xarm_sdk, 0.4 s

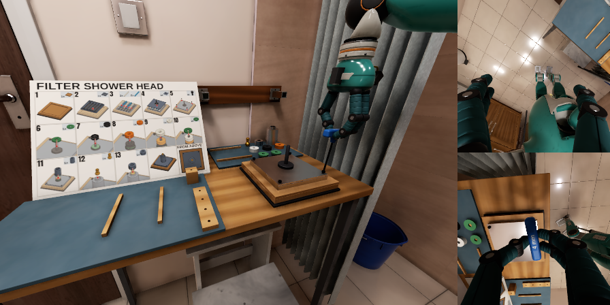R 203 -526 153, 2 1 -100, -83 55 -1, 10, tips 0 -14 145, 12 13 146, -12 15 146. L 342 184 389, 0 0 -100, 0 -100 0, 126, tips 0 75 145, 12 -74 147, -12 -74 147. Base. Head -52 22. Camera 165 -73 251, 58 -73 -37, -78 -62 0
right.set_servo_cartesian([202.5, -526.4, 153.3, -179.5, 1.0, -123.7])
right.set_gripper_position(70)
right.move_thumb(0.0, -13.8, 145.2)
right.move_index(11.5, 12.5, 146.2)
right.move_middle(-11.5, 14.8, 145.6)
left.set_servo_cartesian([341.7, 183.9, 388.9, 180.0, 0.2, 0.0])
left.set_gripper_position(850)
left.move_thumb(0.0, 75.1, 145.4)
left.move_index(11.5, -74.0, 146.6)
left.move_middle(-11.5, -74.0, 146.6)
base.move(0.0, 0.0, 0.0)
head.move(-51.6, 21.9)

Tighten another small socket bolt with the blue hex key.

right.set_servo_cartesian([199.9, -522.9, 153.3, -180.3, 1.0, -176.1])
right.set_gripper_position(0)
right.move_thumb(0.0, 5.7, 136.1)
right.move_index(11.5, 0.5, 141.2)
right.move_middle(-11.5, -5.7, 136.1)
left.set_servo_cartesian([341.5, 183.9, 389.0, 180.0, 0.2, 0.0])
